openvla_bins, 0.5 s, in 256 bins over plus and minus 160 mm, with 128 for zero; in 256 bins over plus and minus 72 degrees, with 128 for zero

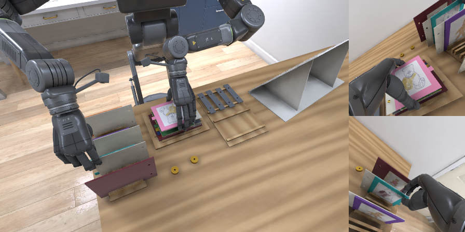R -206 109 474, 5 71 70, 39 63 -67, 9, tips 15 35 124, 23 59 126, 7 59 125, -10 41 66, -21 39 59. L 1 -7 661, -14 67 73, -37 -72 59, 96, tips 16 17 120, 21 -114 121, 4 -118 123, -13 -109 120, -28 -109 99. Base. Camera 556, 0 -62 -79

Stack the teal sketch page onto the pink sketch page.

128 128 128 128 128 128 25 128 128 128 128 128 128 128 128 128 128 128 128 128 128 128 129 129 130 128 128 128 255 128 128 128 128 128 128 128 128 128 128 128 128 128 128 128 128 128 128
